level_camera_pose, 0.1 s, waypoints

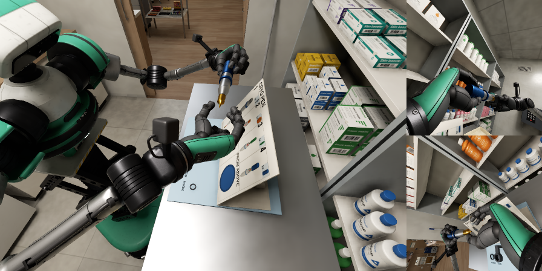R 29 271 294, 16 3 99, 92 35 -16, 31, tips 15 24 124, 24 70 125, 6 70 125, -10 40 66, -21 39 59. L 56 272 446, -20 2 -98, -71 69 16, 20, tips 14 -29 125, 24 -64 125, 7 -64 126, -10 -43 56, -22 -42 51. Base. Camera 704, -3 77 64, 100 3 0
R507568323516503599592535484031t500500500i500500500m500500500r500500500l500500500 L514568361480502402429569516020t500500500i500500500m500500500r500500500l500500500 B500500500

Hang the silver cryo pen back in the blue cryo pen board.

R508568323518502598594469483032m500499500 L514568361479501402402505521004t506468487i497519493m499514493r499501501
